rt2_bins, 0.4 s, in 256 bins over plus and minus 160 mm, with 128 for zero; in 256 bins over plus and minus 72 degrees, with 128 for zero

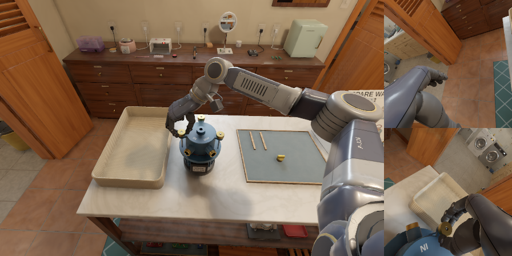R 519 -59 206, 0 -1 -100, 8 100 -1, 20, tips 14 29 124, 24 64 126, 7 64 125, -10 40 59, -21 40 54. L 377 440 308, 0 0 -100, -94 -35 -1, 96, tips 15 12 123, 21 -106 124, 4 -106 125, -13 -107 122, -28 -104 102. Base. Head -12 45. Camera 99 -4 641, 70 -15 -70, -21 -98 1

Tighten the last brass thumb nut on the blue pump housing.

0 128 129 128 128 128 65 241 128 127 128 128 128 128 128 128 128 127 129 126 128 129 125 128 128 128 128 128 128 0 128 128 128 128 128 128 128 128 128 128 128 128 128 128 128 128 128 128 128 128
